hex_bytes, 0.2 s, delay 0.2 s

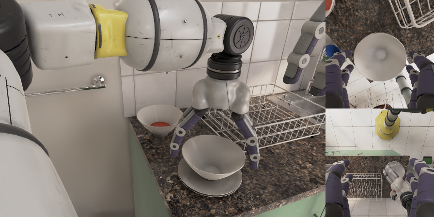R 365 136 428, 0 100 0, -94 0 -35, 202, tips 29 -117 235, 29 116 235, -29 116 235, -29 -116 235. L 154 426 558, 0 100 0, 98 0 -22, 201, tips 29 114 235, 29 -113 235, -29 -113 235, -29 114 235. Camera 531, 0 46 89, 100 -1 0

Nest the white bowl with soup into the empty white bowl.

8008008008008008000008008008008008008008008008008008008009326D070280080080000A800800800800800800800800800800800800
